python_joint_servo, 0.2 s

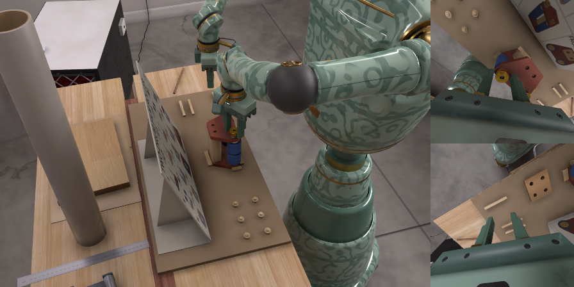R joints 60 72 -81 123 -138 93 45, 335 -322 113, -1 0 -100, 34 94 0, 36. L joints 98 3 -114 98 114 -78 143, 364 -34 150, 1 0 -100, 46 -89 0, 36. Torso joints 442. Base. Camera 679 791 959, -21 -68 -70, -94 33 -3
right.servo_j([1.056, 1.249, -1.413, 2.154, -2.416, 1.623, 0.794])
right.gripper.move(0.036)
left.servo_j([1.714, 0.049, -1.987, 1.717, 1.983, -1.365, 2.505])
left.gripper.move(0.036)
torso.move(0.442)
base.move(0.000, 0.000, 0.000)

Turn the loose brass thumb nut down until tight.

left.servo_j([1.718, 0.050, -1.991, 1.721, 1.983, -1.355, 2.547])
